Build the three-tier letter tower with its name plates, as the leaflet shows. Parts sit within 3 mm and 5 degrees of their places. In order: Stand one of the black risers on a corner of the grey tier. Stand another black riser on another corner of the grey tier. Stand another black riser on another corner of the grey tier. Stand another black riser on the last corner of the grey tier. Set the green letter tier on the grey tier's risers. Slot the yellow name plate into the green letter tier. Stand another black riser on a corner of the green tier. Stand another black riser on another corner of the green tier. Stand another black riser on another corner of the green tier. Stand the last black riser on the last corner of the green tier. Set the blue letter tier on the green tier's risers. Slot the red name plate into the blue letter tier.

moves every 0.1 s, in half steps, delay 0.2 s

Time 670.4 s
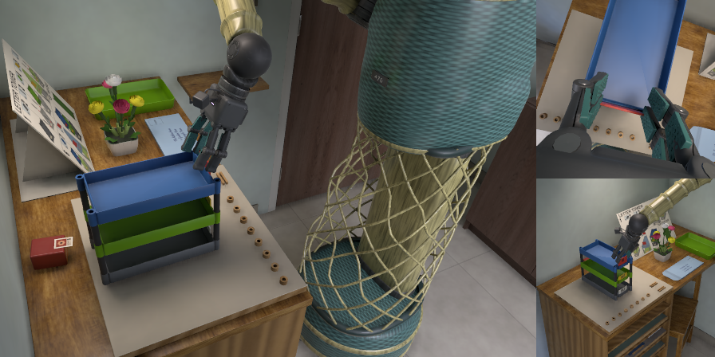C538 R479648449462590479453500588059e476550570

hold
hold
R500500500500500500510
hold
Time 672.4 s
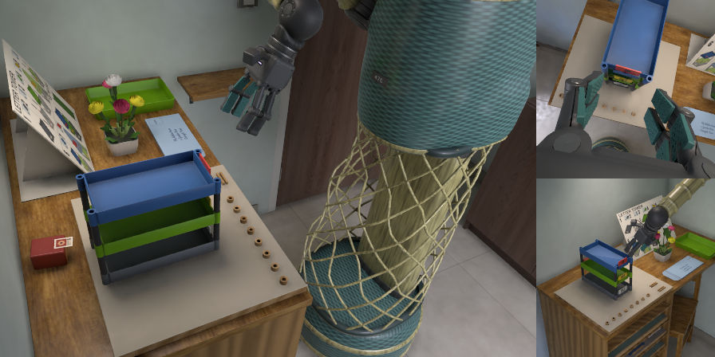C538 R500628461456587477453500588069e484533578

hold
hold
hold
hold
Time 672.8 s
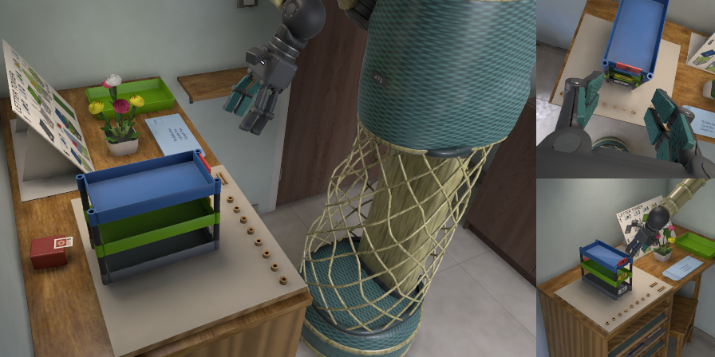C538 R500628461456587477453500588069e484533578

hold
hold
hold
hold
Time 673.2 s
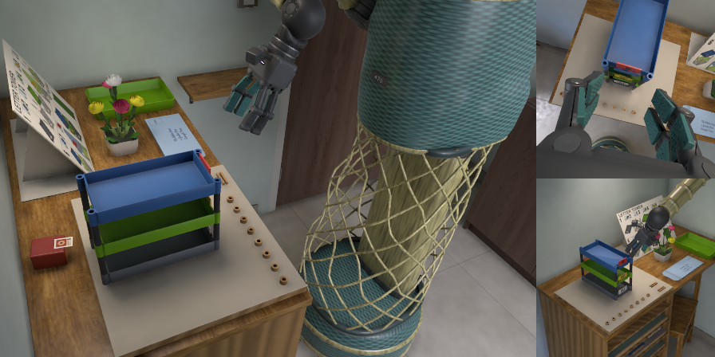C538 R500628461456587477453500588069e484533578

done
